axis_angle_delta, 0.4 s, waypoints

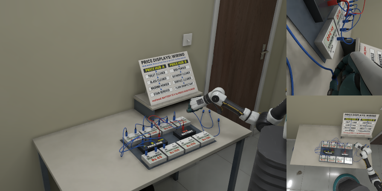R 595 -351 54, 48 -43 -76, 66 75 -1, 2, tips 17 35 106, 19 57 108, 7 45 63, -10 42 56, -22 42 51. Base. Camera 159 1202 899, 41 -81 -42, -89 -46 2

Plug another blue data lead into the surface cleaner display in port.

position: -1.3 1.9 7.2; rotation: 0.78 0.59 -0.21 2.3; gripper: 0.0; thumb: 0.0 0.6 -0.2; index: 0.1 -0.6 -0.3; middle: 0.0 0.0 0.1; ring: 0.0 0.1 -0.1; little: 0.1 -0.1 0.1
